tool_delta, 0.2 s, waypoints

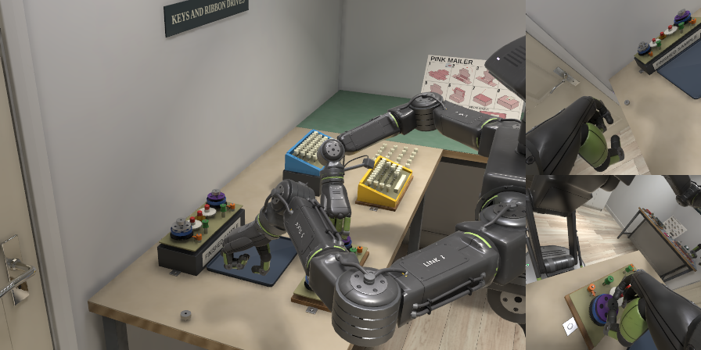R 206 797 1373, 1 100 0, 7 0 -100, 10, tips 16 29 107, 19 63 108, 6 44 66, -10 40 59, -21 40 54. L -33 687 1032, 1 100 0, 92 0 -39, 11, tips 17 -28 106, 18 -66 108, 6 -43 74, -10 -40 66, -21 -39 59. Base. Camera 1687, 0 41 91, 100 0 0

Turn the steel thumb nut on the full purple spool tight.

R502498501500499550490t503518491i503481488m500500498r500501498l500501499 L500500500500500500501t500501500i500500500m500500500r500500500l501500500 B500500500
